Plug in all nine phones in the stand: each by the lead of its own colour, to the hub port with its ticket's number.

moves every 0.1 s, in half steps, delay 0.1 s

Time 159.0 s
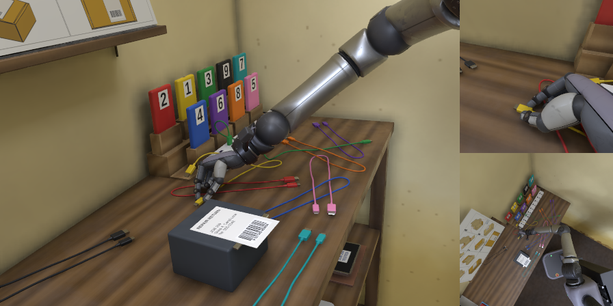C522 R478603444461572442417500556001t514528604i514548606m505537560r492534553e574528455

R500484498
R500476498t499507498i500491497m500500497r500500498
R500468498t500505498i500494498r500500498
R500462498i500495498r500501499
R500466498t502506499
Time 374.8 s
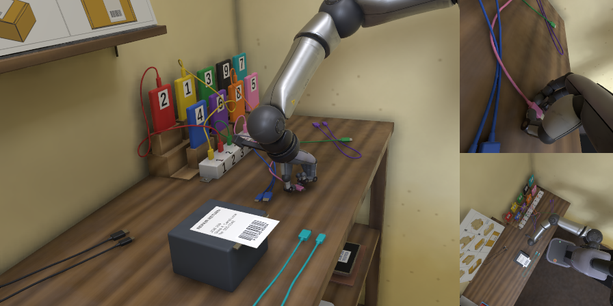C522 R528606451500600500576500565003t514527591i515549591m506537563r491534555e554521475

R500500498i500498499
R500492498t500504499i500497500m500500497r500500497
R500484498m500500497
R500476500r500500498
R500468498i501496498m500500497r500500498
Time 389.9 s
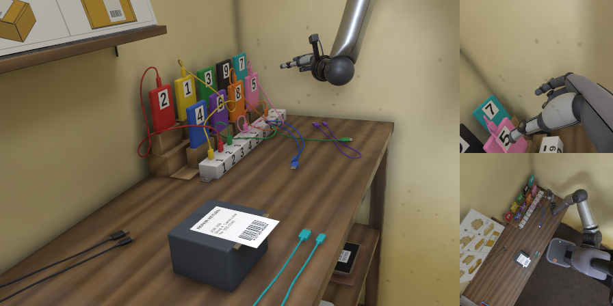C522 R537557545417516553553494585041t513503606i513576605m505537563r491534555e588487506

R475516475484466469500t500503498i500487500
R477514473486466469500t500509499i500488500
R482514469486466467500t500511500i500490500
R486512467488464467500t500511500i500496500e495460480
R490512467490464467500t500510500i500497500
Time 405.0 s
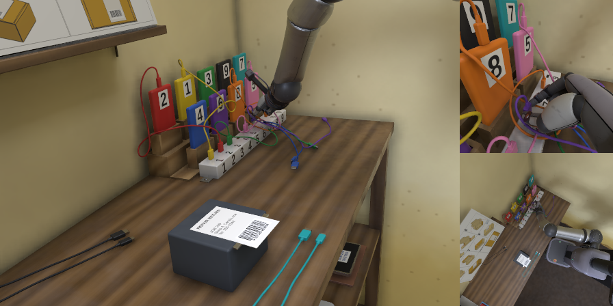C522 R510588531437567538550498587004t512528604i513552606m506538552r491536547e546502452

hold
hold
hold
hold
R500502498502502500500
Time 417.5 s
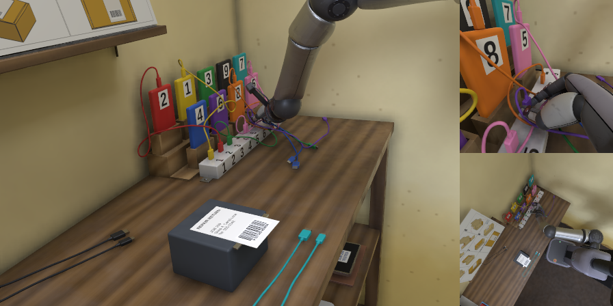C522 R510592531436561546553492584000t519533603i513554606m506538553r491536547e546510451

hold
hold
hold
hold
R498510496500496498500
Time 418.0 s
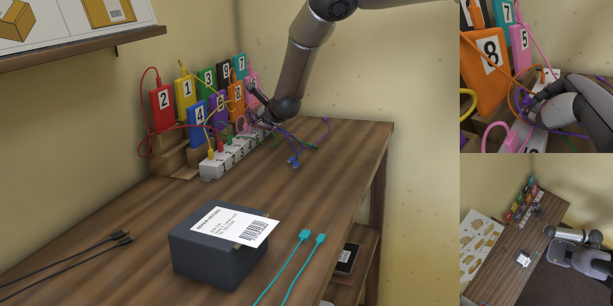C522 R510592531436561546553492584000t519533603i513554606m506538553r491536547e546510451

R498508496504492496500
R498506496508488494500e500508500
R498506496508484492500
hold
hold
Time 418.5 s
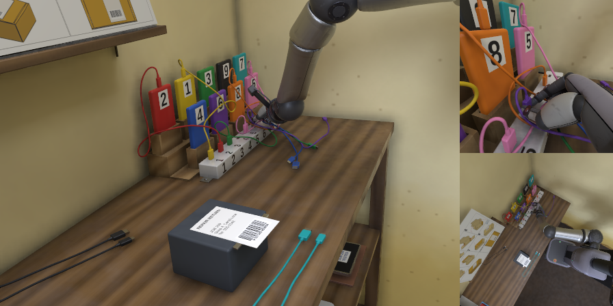C522 R510592531434560545548487587000t519533603i513554606m506538553r491536547e546511451

hold
hold
R496506496504500496500e502502508
R496508494510500495500e502508508
R496508492514498493500e501512510
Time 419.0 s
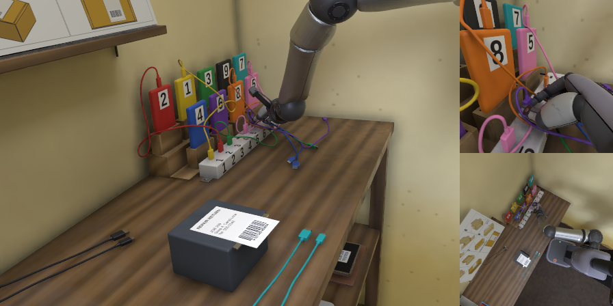C522 R510592531434561545545484588000t519533603i513554606m506538553r491536547e546511451

R498508492515496491500e502514506
R498508492512496493500e502514504
R498508494508498494500
R498508496502500498500
R496508496496502500500
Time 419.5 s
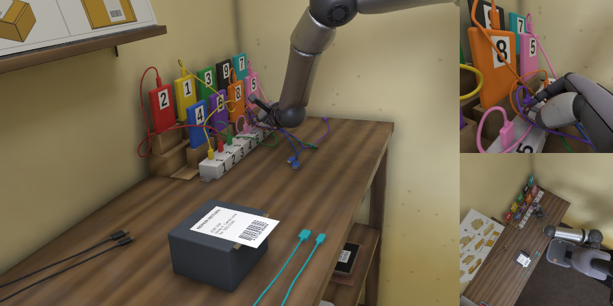C522 R510593530436559550543474586000t520534603i512554606m506538553r491536547e546513452

R496508496494502502500
hold
hold
hold
R498506498496500500500t497525487i507466483m500500499
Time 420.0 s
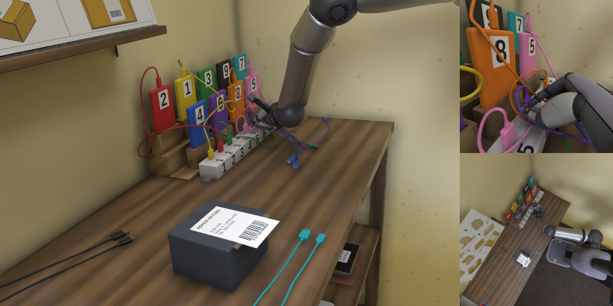C522 R510593530436559549544476586000t520534603i512554606m506538553r491536547e546513452

R498502498492500502500t496523489i506469485
R498500498488500503500t496521490i506470486
R500500498486500505500t496520491i505472488
R500500498488500505500
R500500498t497519492i505473489
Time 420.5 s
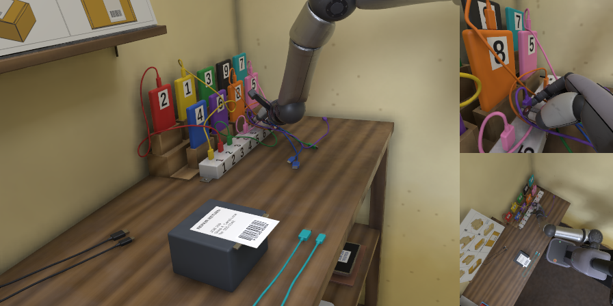C522 R510592530435561546545481587001t519533604i513554606m506538552r491536547e546511453

hold
Rt497519492i504474490
R498502496498500500500
hold
hold
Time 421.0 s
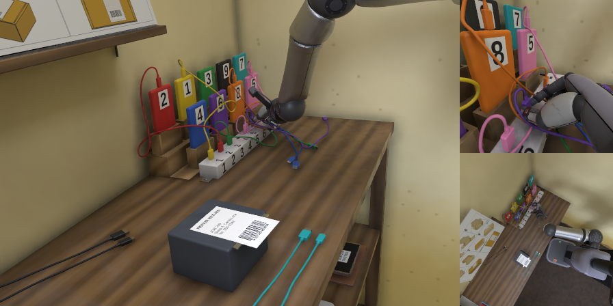C522 R510592530434561545545484588001t518531604i514553607m506538552r491536547e546509454

R500502498
R500500500496500502500t498524489i504471486
R502498500492502506500i504470486
R502498500488502507500
R504498502484502507500t499525488
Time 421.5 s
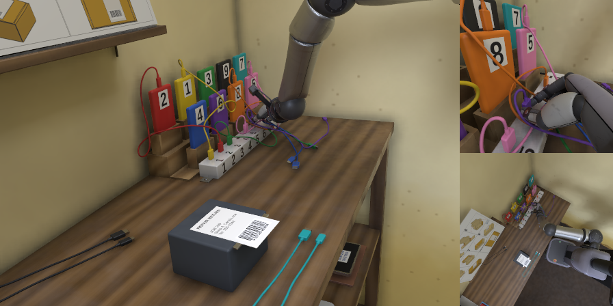C522 R510592531434561544546487588001t517531604i513553607m506538552r491536547e546508454

R504500502488502505500
hold
R500502498502500500500t498518493i504477491
R498502496506500496500t498520491i504475489
R498504494510498495500t499523490i505473488
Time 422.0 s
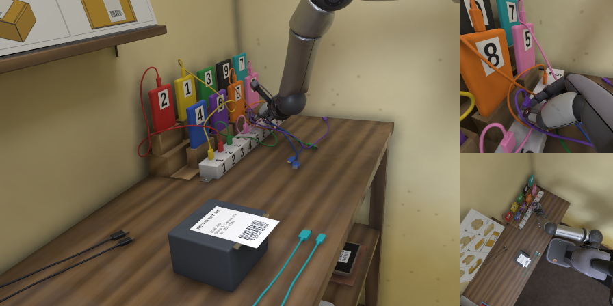C522 R510592531432561541547493588002t517531604i513553606m506538552r491536547e546506456

R498506494510498495500t499525488i506471486
R498506496510496495500
hold
R498508498504498496500
hold
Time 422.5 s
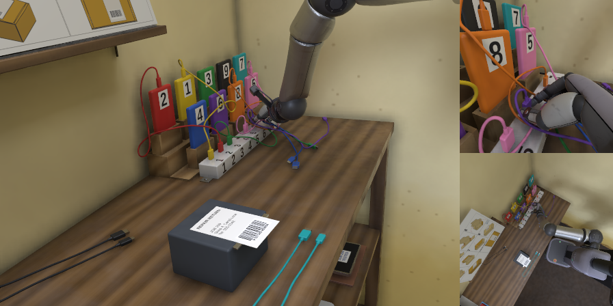C522 R510592531434561544545486588001t517531604i513553606m506538552r491536547e546509454

hold
hold
R498502498493498488500
R498498500487498477500t498523490i505473488
R496496500482496467500e500468504
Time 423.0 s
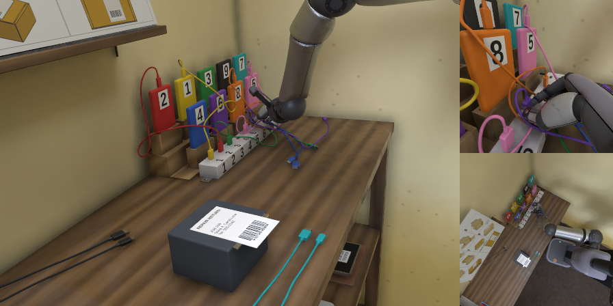C522 R510592531435563543544485588001t518531604i513553606m506538552r491536547e546509454

R496496500480496465500t498521491i505474489
R496496500478496465500
R496498500478496467500i505475489
R498500500483498475500t498521491
R498500498
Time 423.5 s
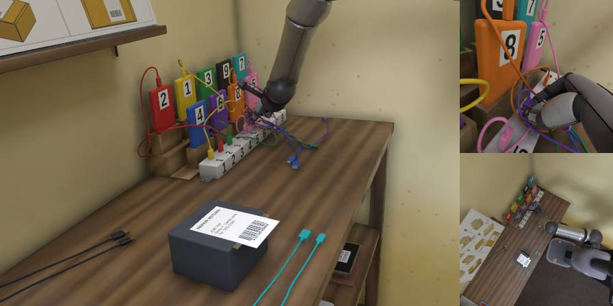C522 R510592531451581532539488591001t518531604i513553606m506538552r491536547e546502456

hold
hold
Rt498520492i505476490
hold
R502504496500496498500t499528486i507468484m500500501
R502506496500494498500t500532482i508464480
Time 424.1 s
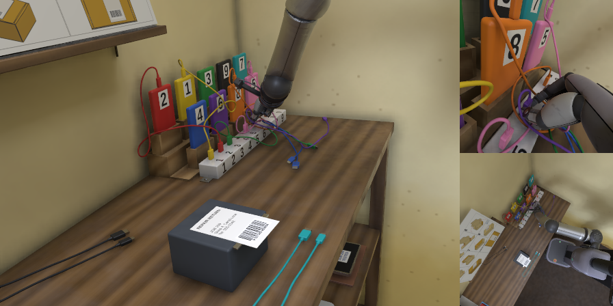C522 R510591531455584530539488592002t518531604i512553606m506538552r491536547e547500459

R502508496502490498500t500533481i508464479
R502510496502490498500
R498510494504490494500t499532482i508463479
R496512494509494490500e497520486
R496512494509496486500e497520486
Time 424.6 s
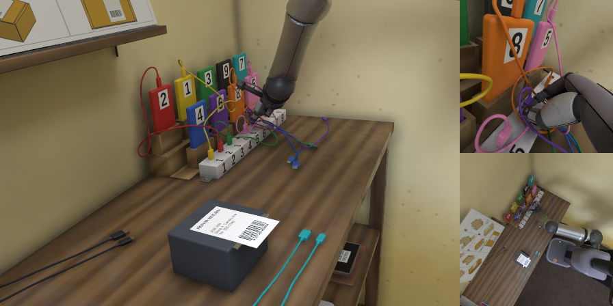C522 R510592531454584529533486593000t520533604i513553606m506538553r491536547e547501457

R496512494503498488500e498514498
R498512496494498496500
R502512500485498509500
R504512500485500515500
R506512498493500516500
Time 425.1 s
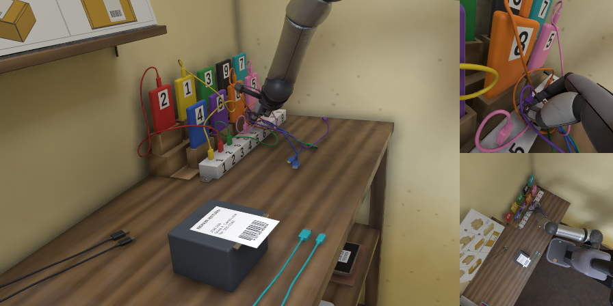C522 R510592531456585529531484594000t521535603i512554607m506538553r491536547e546502456

R502512494502500508500
R500510494506500496500
R496510494505500490500
hold
hold
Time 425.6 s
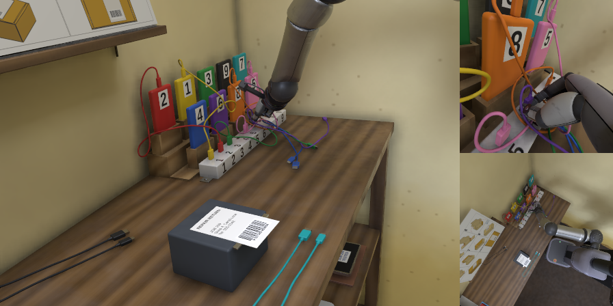C522 R510592531452583529532485594000t521535603i512554607m506538553r491536547e546503454

hold
hold
hold
R498508494500502498500t496525487i507465483
R498506494500504498500t495522489i506468485
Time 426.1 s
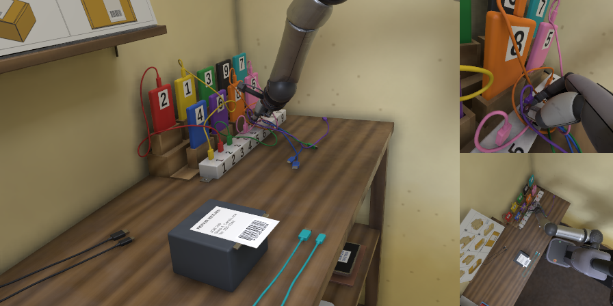C522 R510592531454584530532484594000t521535603i512554607m506538553r491536547e546503454

R498502494500508498500t495520491i506470487
R498500494498510500500t495518492i505472488
R498498494498510500500t495517493i505473489
R498498494t495517493i505474490
R498498494498504500500t495516493
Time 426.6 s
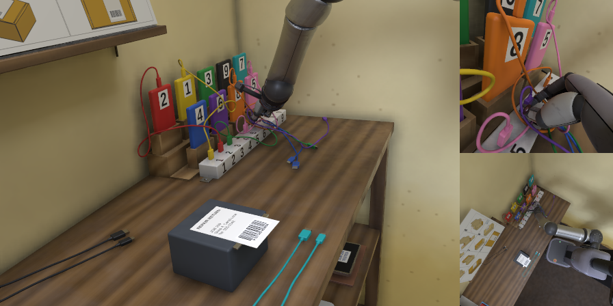C522 R510592531456584532536484592000t520534604i513555607m506538553r491536547e546502455

Ri505475490
hold
hold
R500498496496502502500t497514494i504478492
R500498496492504504500t496511496i503481494
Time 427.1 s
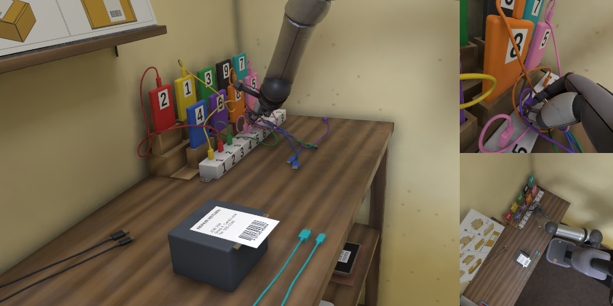C522 R510592530456584532538485591001t518533604i512554607m506538553r491536547e546501456

R500496498488506505500t496509497i503483495
R502496498486508505500t497508498i503485496
R502496498486508507500t497508497i502487496
R502498498486508507500t497507498i501489497r500500501
Rt498506498i501490497m500499502r500499502
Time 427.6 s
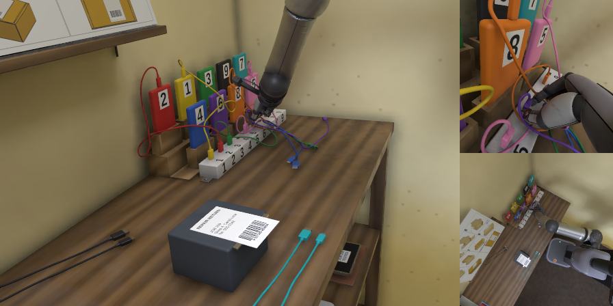C522 R510591530455585528542493591003t515530605i513553607m506538553r491536547e547498459

R500498498m500499503r500499503
hold
Ri501491498m500500502
hold
hold
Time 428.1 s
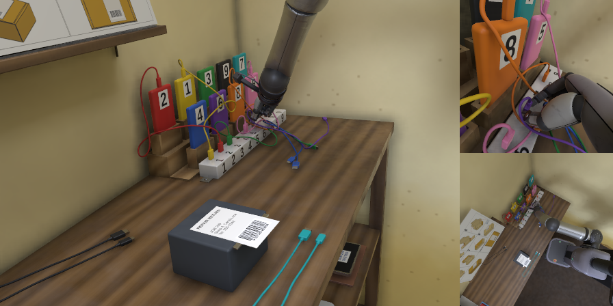C522 R510591530453585525544497590004t513528605i513553606m506537556r491535550e548497461

hold
R500500500
R502500500
R502500502
R502500502
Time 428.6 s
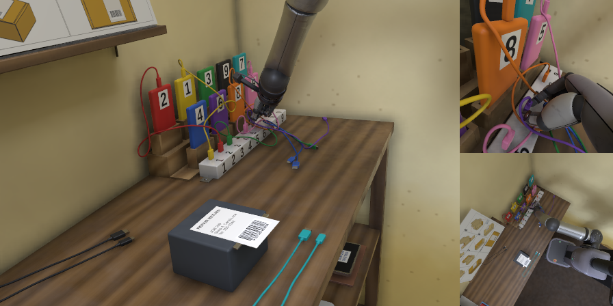C522 R510591530453585525544497590004t513528605i513553607m506537556r491535550e548497461

hold
R502502502
hold
hold
R500500500
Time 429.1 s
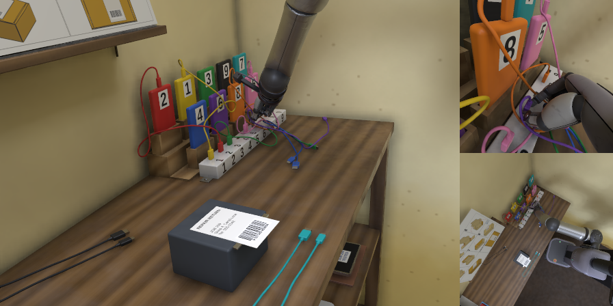C522 R510591531453585525544497590004t513528605i513552606m506537556r491535550e548497461

hold
hold
hold
R500502498500504500500t501515495i503484494m500500501r500500501
Rt502526489i505474488
